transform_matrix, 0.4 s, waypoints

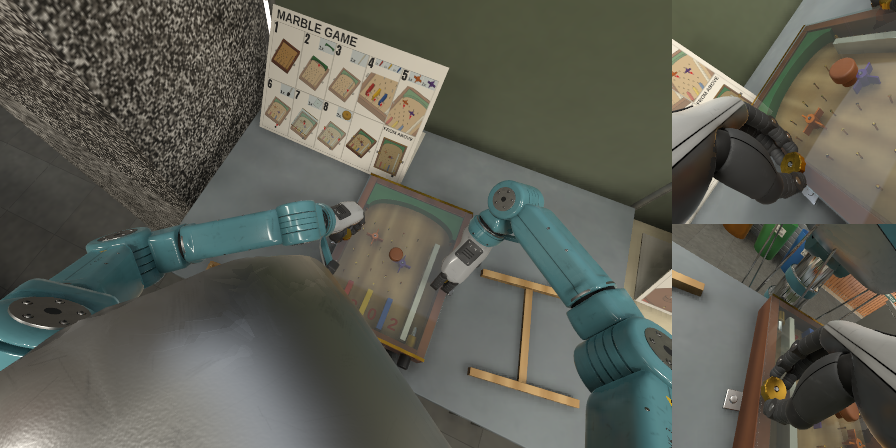R 416 -131 72, 0 -1 -100, -92 40 -1, 20, tips 13 29 124, 24 64 125, 6 63 125. L 419 110 71, 0 2 -100, -92 40 0, 19, tips 15 -30 124, 24 -65 125, 6 -64 124. Base. Camera 138 15 808, 37 15 -92, 41 -91 1
right matrix: -0.403 -0.915 0.004 0.416 -0.915 0.403 -0.008 -0.131 0.006 -0.007 -1.000 0.072; gripper: 0.020; thumb: 0.013 0.029 0.124; index: 0.024 0.064 0.125; middle: 0.006 0.063 0.125
left matrix: -0.395 -0.919 0.002 0.419 -0.918 0.395 0.016 0.110 -0.015 0.005 -1.000 0.071; gripper: 0.019; thumb: 0.015 -0.030 0.124; index: 0.024 -0.065 0.125; middle: 0.006 -0.064 0.124
base: 0.000 0.000 0.000

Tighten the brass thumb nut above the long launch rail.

right matrix: -0.950 -0.312 -0.002 0.415 -0.312 0.950 -0.002 -0.132 0.002 -0.002 -1.000 0.072; gripper: 0.003; thumb: 0.018 0.054 0.116; index: 0.022 0.052 0.121; middle: 0.005 0.054 0.121
left matrix: -0.949 -0.314 -0.002 0.419 -0.314 0.949 0.006 0.111 0.000 0.007 -1.000 0.072; gripper: 0.003; thumb: 0.018 -0.053 0.116; index: 0.022 -0.052 0.121; middle: 0.005 -0.055 0.121
